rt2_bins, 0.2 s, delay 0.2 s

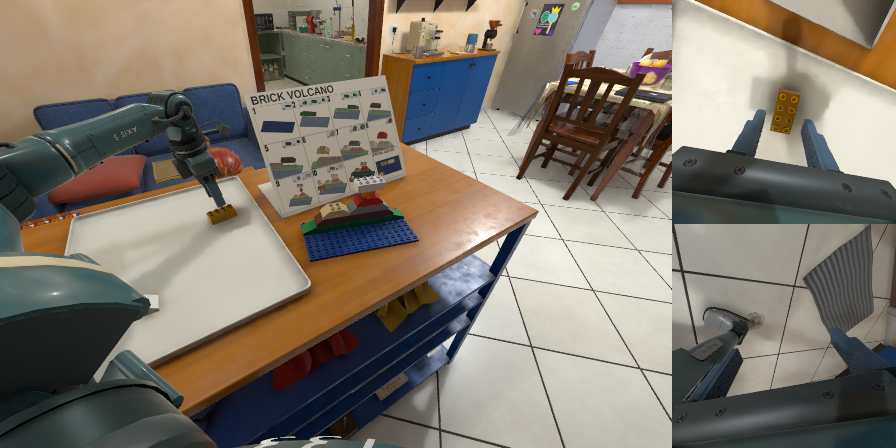R 6 -339 481, -43 0 -90, -69 -64 33, 110. L 442 575 927, 12 -5 -99, -34 -94 0, 46. Base. Head 30 39. Camera 104 43 1291, 67 39 -63, 50 -86 0

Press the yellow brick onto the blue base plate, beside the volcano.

0 128 128 128 128 128 128 0 128 127 115 128 128 128 149 128 128 128 128 128
